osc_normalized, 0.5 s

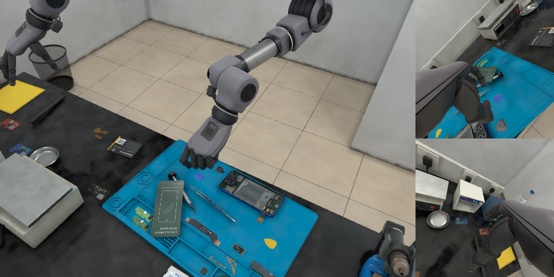R 591 -102 199, 0 -2 -100, 98 -22 1, 96, tips 15 -12 123, 26 105 124, 5 106 125, -16 106 122, -40 102 103. L 361 340 59, 0 0 -100, -100 -7 0, 18, tips 15 -23 109, 23 -69 110, 5 -43 75, -11 -40 66, -27 -37 59. Base. Camera 696 785 694, -45 -56 -70, -78 63 0

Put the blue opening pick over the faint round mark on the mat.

[0.000, 0.000, 0.000, 0.000, 0.000, 0.000, -1.00, 0.000, 0.000, 0.000, 0.000, 0.000, 0.000, 0.000, 0.000, 0.000, 0.000, 0.000, 0.000, 0.000, 0.000, 0.000, 0.000, 0.002, -0.192, 0.000, 0.000, 0.000, 0.62, 0.000, 0.000, 0.000, 0.000, 0.000, 0.000, 0.000, 0.000, 0.000, 0.000, 0.000, 0.000, 0.000, 0.000, 0.000, 0.000, 0.000, 0.000]
